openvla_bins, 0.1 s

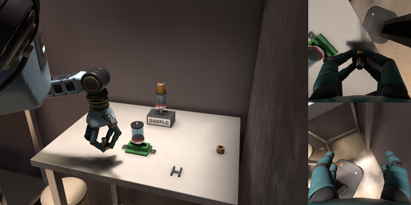R 10 370 589, 33 47 82, 76 38 -53, 112, tips 19 -66 131, 19 66 131, -19 66 131, -19 -66 131. L -161 136 813, 3 91 41, -80 27 -54, 12, tips 19 14 128, 19 -14 129, -19 -14 129, -19 15 129. Base. Camera 1401, -2 -91 -42

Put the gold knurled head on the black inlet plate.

128 128 128 128 128 128 255 128 128 128 128 128 128 128 128 128 128 128 128 137 116 130 127 98 115 0 128 128 128 128 128 128 128 128 128 128 128 128 128 128 128
